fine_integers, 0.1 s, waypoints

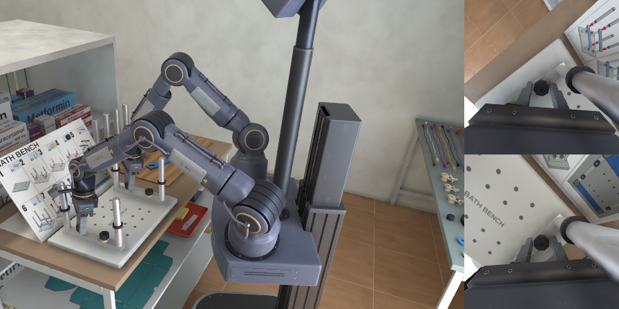R 510 -263 786, 12 7 -99, 48 -87 0, 37. L 606 0 785, 12 7 -99, 48 -88 -1, 37. Base. Camera 188 979 1618, -5 -88 -47, -100 1 8
51002,-26262,78553,-29989,-7752,-2048,3696,60564,-32,78460,-29997,-7583,-2108,3699,0,0,0

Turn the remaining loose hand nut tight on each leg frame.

50935,-26204,78498,-31374,2015,-2217,2596,60561,79,78455,-31280,2164,-2212,2599,4,6,-4
